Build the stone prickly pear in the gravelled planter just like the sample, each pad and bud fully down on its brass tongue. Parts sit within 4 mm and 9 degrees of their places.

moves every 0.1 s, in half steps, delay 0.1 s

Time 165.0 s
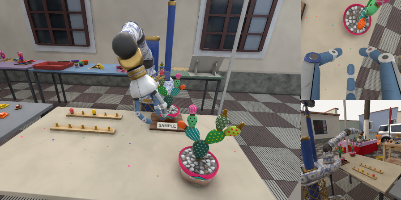C524 R503567364542590492478502402042t500470646i525514647m475515647e474504451

B497452500
B498457500
B498465500
B498476500
B499488500
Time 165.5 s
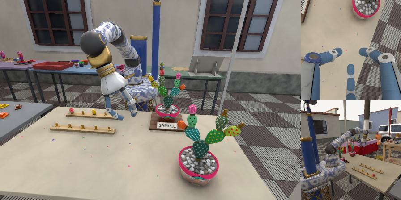C524 R480567369542590492478502402042t500470646i525514647m475515647e453504455

hold
hold
hold
hold
hold
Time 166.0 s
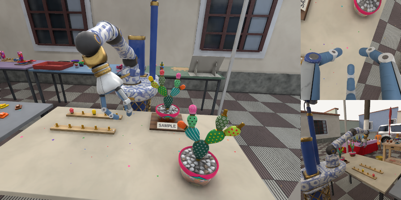C524 R479567369542590492478502402042t500470646i525514647m475515647e452504455

hold
R473510524499498497500
R445520548498498495500
R426524562499498493500
R421528567499498493500
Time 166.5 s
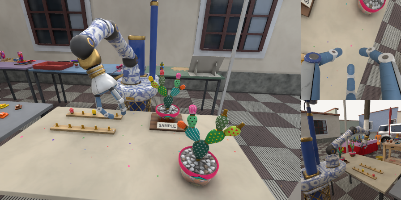C524 R469571378545589492479501402042t500470646i525515647m475515647e444496462

R422530570499496493500
R421530571500496491500
R419530570500496491500
R419530570501496494500
R422530570501496494500
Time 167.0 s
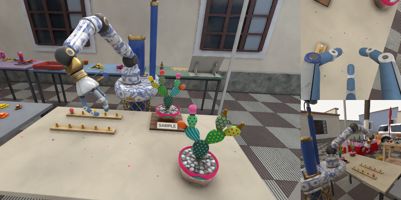C524 R448579397552585492482501402042t500470646i525515647m475515647e430490474

R422530570499496493500
R419530570499496493500
R419530570500498491500
R422530570502496492500
R422530570501496494500
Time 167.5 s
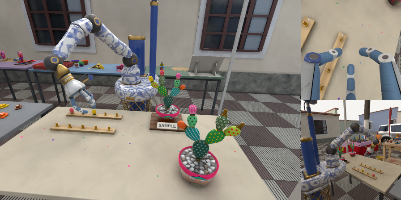C524 R426587416559581492485501401042t500470646i525515647m475515647e417492484

R424532570499496493500
R422530570499496493500
R422530570499496493500
R422530570499496493500
R422530570499498493500
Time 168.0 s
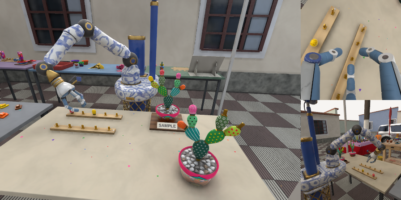C524 R405595435565576493489500401042t500470646i525515647m475515647e404499492

R421530571501498494500
R421530571502496492500
R423530568500496491500
R430528563499498493500
R441524555500498496500
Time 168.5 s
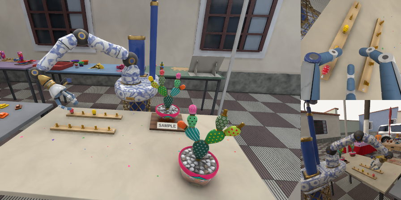C524 R384603454570571494491500400042t500470646i525515647m475515647e392512499

R456518540499498497500
R471512525499498497500
R485506515
R495502504
hold
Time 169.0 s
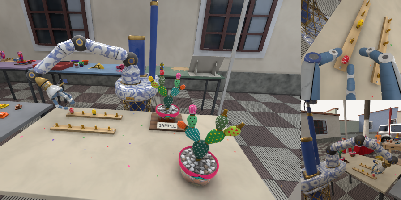C524 R376606461572569494492500400042t500470646i525515647m475515647e389519502

hold
hold
hold
R498522495t500504500i495497500m505497500
R498544490500498500500
R498548492t500504500i495497499m505497499
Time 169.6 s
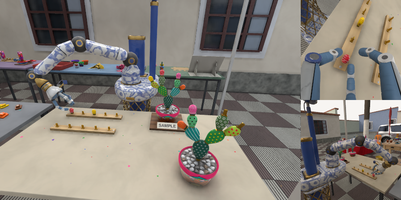C524 R376611460572569495493500400036t500473646i522513647m478513647e388523500

R497538496t500504500i495497499m505497499
R500522500t500504500i495497500m505497500
Rt500504500
Rt500504500i496498500m504498500
R500500500t500499500i495497500m505497500
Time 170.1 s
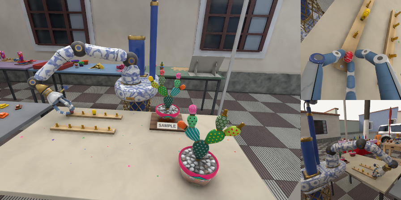C524 R376616459572569495493500400023t500478647i516509647m484509647e387527499

hold
Ri496497500m504497500
Ri495497500m500500499
Ri499499499m502499499
Rt500510496i488493492m513492492
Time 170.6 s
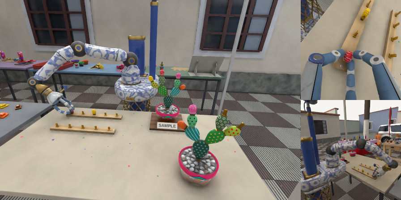C524 R376616459572569495493500400019t500476647i511507647m487508647e387527499

Rt500518492i479488485m522487486
Rt500516493i482489487m518489488
Rt500518491i485487488m514487489
Rt500521490i483486486m516485487
Rt500523488i481484484m519483484
Rt500525486i479482481m521482481
hold
R499496502m520481482
R499484502i480481482
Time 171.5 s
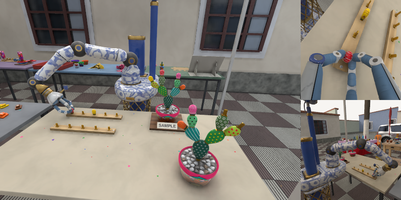C524 R376617459572569495493500400009t500479646i506506644m494507644e387527499

R499468502
R500458500
R501458498
R506458497i481482482m518481482
R514456496
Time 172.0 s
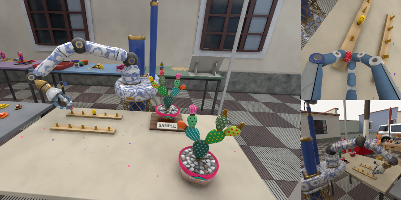C524 R376608459572569495493500400009t500478646i506505644m494506644e389519500

R526448494500502500500
R538436488
R546422486i482482483m518481483
R550414483500502500500
R552410483
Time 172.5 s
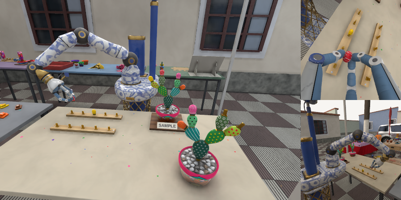C524 R386590456571570494492500400009t500478646i506505644m494505644e398501502

R554410484i483482484m517481484
R554412484501502498500
R550416483e543450514
R531448489
R509482496t500526485m516481484
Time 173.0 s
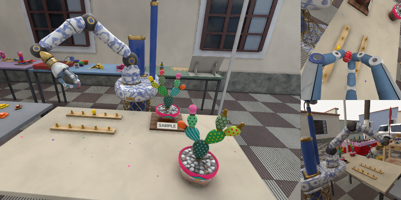C524 R400567452571570494490501400009t500478646i506505644m494505644e409486505

Ri484482485
hold
Rt500527485m515480485 B500501500
B502508500
Ri485482486 B506521500
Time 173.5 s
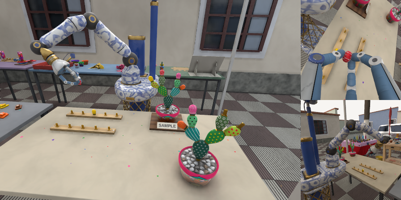C524 R400566451571570494490501400009t500477646i505504644m494505644e410487505

B511535500
R505500498i487482487m514480486 B514546500
B516552500
B516553499
B514550499
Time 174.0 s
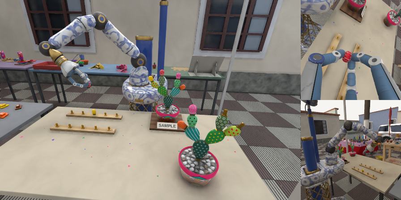C524 R422567442571570494490501400008t500477646i505504644m494505644e433487494

Rt500528484i488482487m513480485 B512541500
B509529500
Ri488481487m512479485 B504514500
hold
hold
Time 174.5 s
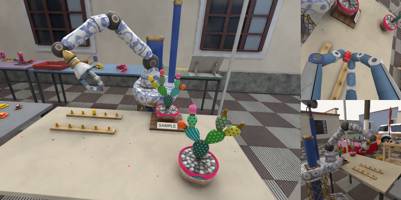C524 R437567435571570494490501400009t500477646i505504644m494505644e446487488

Ri489482488m511479486
hold
hold
hold
R528490481i490482489m510479487
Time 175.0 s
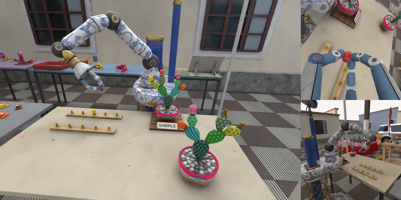C524 R437567435571570493490501400009t500477646i506504644m494505644e446487488

R557482460500502500500
R575478449
R581476446502502501500
R583476442502504501500
R584476440
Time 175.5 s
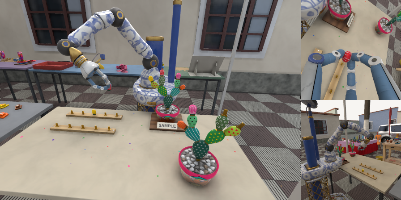C524 R454562423571570493489502401009t500477646i505504644m494505644e456480484

R585478443500504500500
R585478443
R585480443500502500500
R583480442499504502500
R584480440
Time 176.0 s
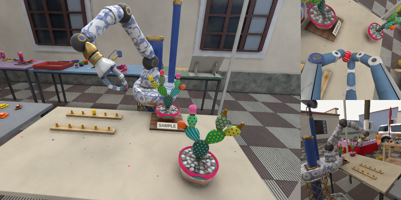C524 R477556407570571492486503401009t500477646i505504644m494504644e465477479

R586480441500504500500t501529483
R583480442
R585480443500502500500
R585480443500504500500
R583482442
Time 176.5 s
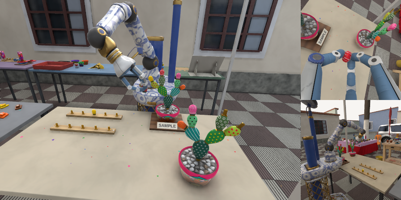C524 R501551391569572491484504401009t500477646i506504644m494504644e472478471

R583482442499504502500
R584480440
R585480443500504500500m509479488
R583480442
R583480442498504499500
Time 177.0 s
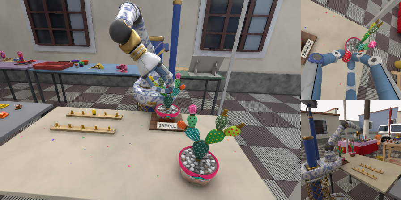C524 R524545375568573490481505402009t500477646i506504644m494504644e481482460

R584482440
R586480441499504502500
R583480442
R582480444500504500500
R576484447
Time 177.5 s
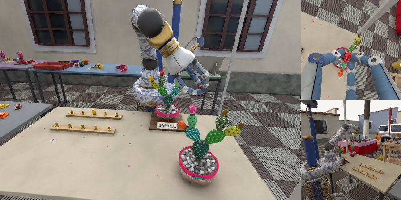C524 R548540360567573489479505402009t500477646i505504644m494504644e494493445

R562498456
R546512468498502499500
R526522482
R508524493
R499516497
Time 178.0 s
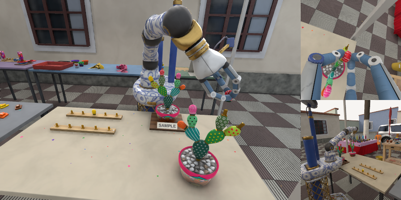C524 R561542351567573489478505403009t500477646i505504644m494504644e502504438

R497504501500502500500
hold
hold
R501504498502498501500
R501508498506498501500
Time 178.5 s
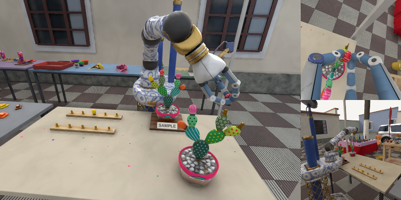C524 R561544351567573488477505403009t500477646i505504644m494504644e503504437

R501510498509498500500
R500510500507498499500
R500510500
R500508500
R499508502
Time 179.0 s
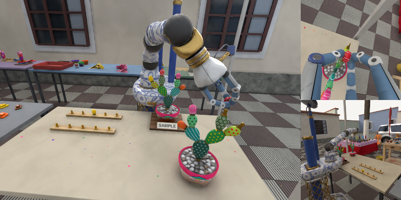C524 R561546350567574493478510403009t500477646i505504644m494504644e504510435

R499510502
R500510500
R500508500
hold
hold
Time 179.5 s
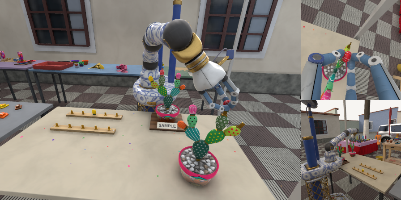C524 R561549351567574493478510403009t500477646i505504644m494504644e503509435

R500500500
hold
hold
R497506501
R497512501
R499512502
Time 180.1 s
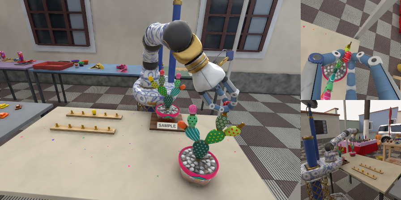C524 R560550351567574493478510403009t500477646i505504644m494504644e503509435

R499512502
R498510499
R498506499
hold
R500504500
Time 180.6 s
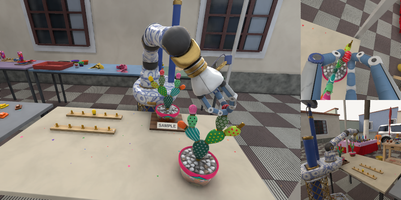C524 R560552351567574493478510403009t500477646i505503644m494504644e502508435

R500504500
hold
Rt500523488i490490492m510487491
Rt500508497i497495498m503495498
R500500500t500499500i501500500m499500500
Rt500499500
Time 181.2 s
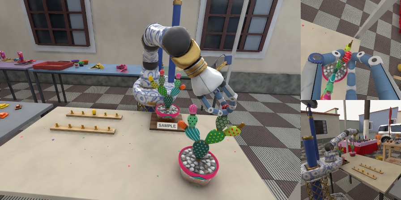C524 R560552351567574493478510403010t500476646i507504645m494505644e502508435

Rt500499500i501500500m498500500
Rt500499500i502501500m498501500
Rt500495500i507504500m492503500
Rt500487500i520511501m480510501
Rt500483500i523513502m478512502
